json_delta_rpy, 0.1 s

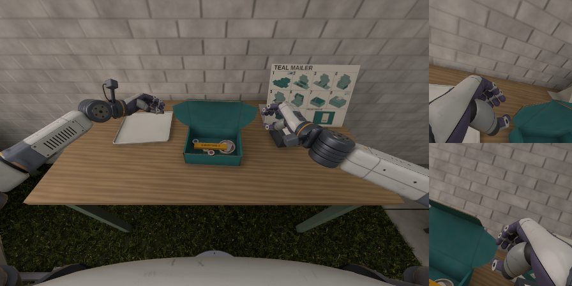R 540 -180 1007, 56 42 -72, 79 0 62, 26, tips 15 26 124, 21 67 125, 4 67 125, -13 67 121, -27 70 110. L 647 223 971, 16 -82 -54, -98 -19 0, 26, tips 15 -27 124, 21 -68 125, 4 -67 125, -12 -68 122, -27 -70 109. Base. Head 0 50. Camera 127 1 1366, 64 0 -76, 0 -100 0

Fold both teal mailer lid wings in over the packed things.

{"right": {"position": {"x": 6.2, "y": -11.6, "z": -4.2}, "rotation": {"roll": 4.1, "pitch": 4.5, "yaw": 0.3}, "grip": 0.27}, "left": {"position": {"x": 0.2, "y": -2.4, "z": 0.4}, "rotation": {"roll": 0.0, "pitch": 0.0, "yaw": -0.2}}}
